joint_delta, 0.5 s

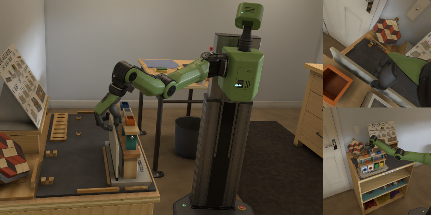R joints 71 43 43 -100 38, 558 -604 162, -5 25 -97, 23 -94 -25, 3, tips 17 26 126, 21 44 117, 4 44 115, -10 40 67. Torso joints 642. Base. Camera 1767 -502 701, -94 6 -34, 4 100 8

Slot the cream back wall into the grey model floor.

R498500504496500497t500519495i499491494m502495496r500500500 T486 B500500500
